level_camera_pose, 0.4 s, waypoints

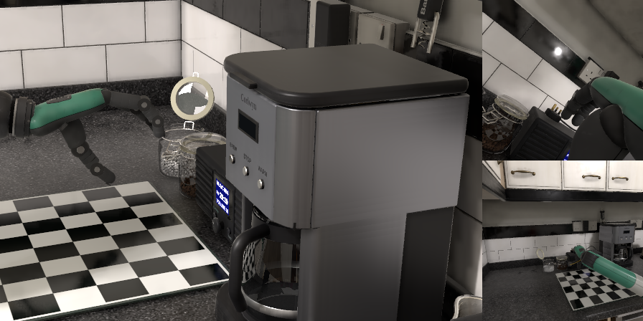R -177 442 1261, 68 72 11, 70 -69 17, 95, tips 21 1 153, 30 116 155, 6 116 154. Camera 569, 1 34 94, 100 -2 0
R456611565568572511570431517095t500500500i500500500m500500500

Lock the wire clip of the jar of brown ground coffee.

R460609598571565528561424524095
